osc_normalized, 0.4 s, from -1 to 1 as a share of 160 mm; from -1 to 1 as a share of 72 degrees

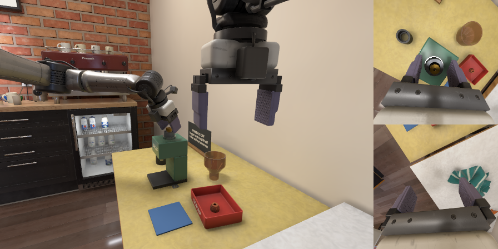R 500 64 324, 2 3 -100, 98 -19 1, 94. L 525 470 216, 45 22 -87, 43 -90 0, 56. Camera 330 -160 375, 37 90 -23, 92 -38 1

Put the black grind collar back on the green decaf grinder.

[0.000, 0.000, 0.000, 0.000, 0.000, 0.000, -1.00, -0.001, 0.138, 0.239, -0.025, 0.032, 0.131, -0.56]
